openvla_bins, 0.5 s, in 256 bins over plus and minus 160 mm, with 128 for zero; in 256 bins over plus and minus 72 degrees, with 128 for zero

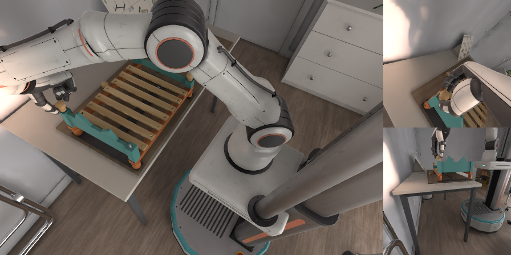R -455 -85 757, -7 54 84, 9 -84 54, 35, tips 21 37 177, 34 94 178, 9 94 178, -14 56 86, -30 56 79. Base. Camera 1617, 8 -53 -84

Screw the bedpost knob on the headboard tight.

129 129 128 135 83 58 20 128 135 128 128 122 128 128 122 128 128 129 134 128 128 132 128 128 128
